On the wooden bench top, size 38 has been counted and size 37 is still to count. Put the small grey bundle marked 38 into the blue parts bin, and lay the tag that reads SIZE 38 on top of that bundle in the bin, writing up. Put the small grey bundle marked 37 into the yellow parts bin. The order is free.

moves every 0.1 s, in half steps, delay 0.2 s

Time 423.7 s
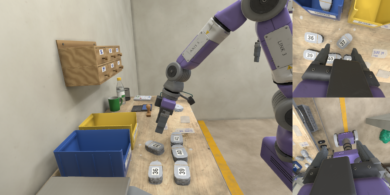C518 R649532464500600500600500491094e685485400 L509584408465594503509500600071e577481373

L571524608
L571528606500498500500
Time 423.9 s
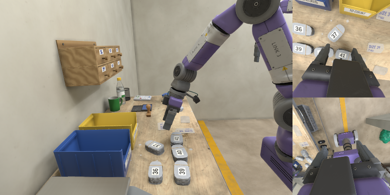C518 R649532464500600500600500491094e685485400 L517587419465594503509500600071e576481375

L572538599
L568546587e464536561
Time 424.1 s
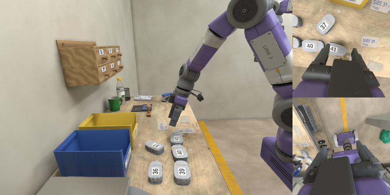C518 R649532464500600500600500491094e685485399 L525589430466594502508500600071e573483379

L553556565
L537564539
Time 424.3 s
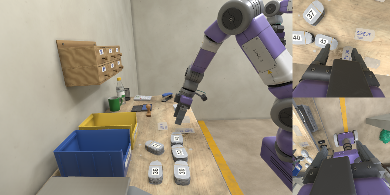C518 R649532464500600500600500491094e685485399 L533594441466594502508501600071e570486386

L521554520
L509538507
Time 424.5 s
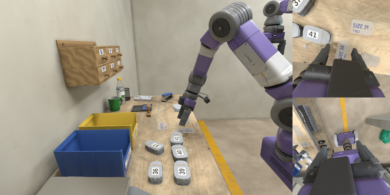C518 R649532464500600500600500491094e685485399 L538600447466594502507501600071e566490392

L501518502
L500506500
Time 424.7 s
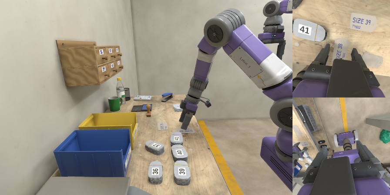C518 R649532465500600500600500491094e685485399 L540605448466594502507501600071e564494397

hold
hold
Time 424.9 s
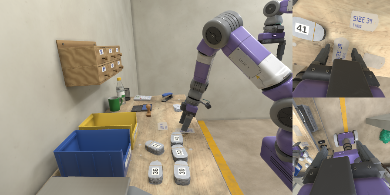C518 R649532464500600500600500491094e685485399 L540607449466594502508500600071e563495398

L500506500
L497514499500498500500
L497518499
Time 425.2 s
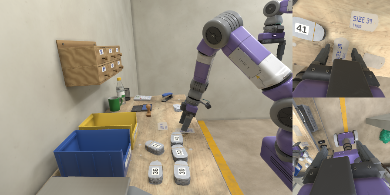C518 R649532464500600500600500491094e685485400 L540607448466594502507500600071e563495398

L498518501
L500516500
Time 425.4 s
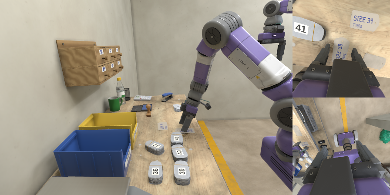C518 R649532464500600500600500491094e685485400 L540608448466594502507500600071e563496399

L500512500
L500508500
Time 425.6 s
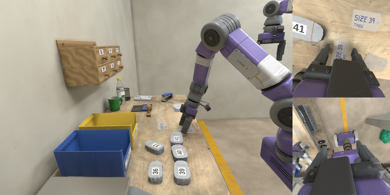C518 R649532464500600500600500491094e685485400 L540610448466594502507500600071e562497400

hold
hold
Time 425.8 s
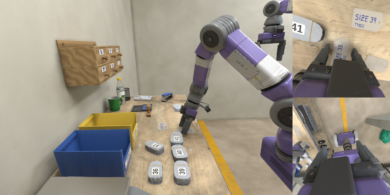C518 R649532464500600500600500491094e685485400 L539612448466594502507500600071e561498401

L500502500500500500478
hold
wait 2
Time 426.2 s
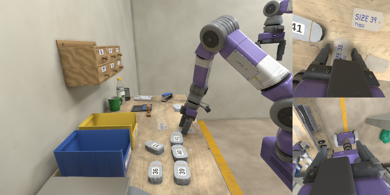C518 R649532464500600500600500491094e685485400 L539612448466594502507500600071e561498401

hold
hold
